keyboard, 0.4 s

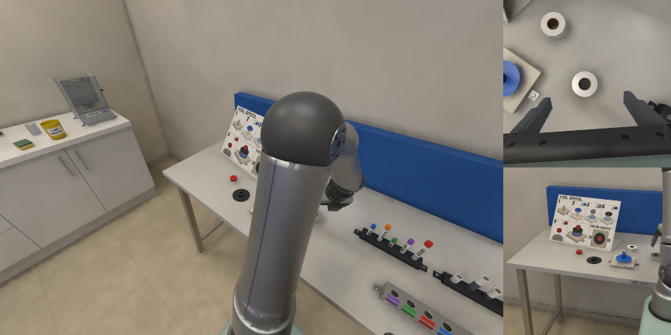R 267 555 485, 1 92 38, 100 0 -2, 108. Base. Camera 668, 0 61 79, 100 0 0

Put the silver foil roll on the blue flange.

> a2 f24 w10 x14
